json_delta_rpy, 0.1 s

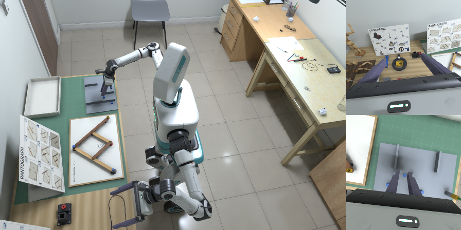R 458 -455 76, 35 3 -94, 9 -100 0, 28. L 381 503 378, 83 0 -56, 3 -100 4, 128. Base. Camera 299 891 1510, -17 -60 -78, -98 17 8

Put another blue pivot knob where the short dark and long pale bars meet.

{"right": {"position": {"x": -0.7, "y": -1.6, "z": -4.0}}}
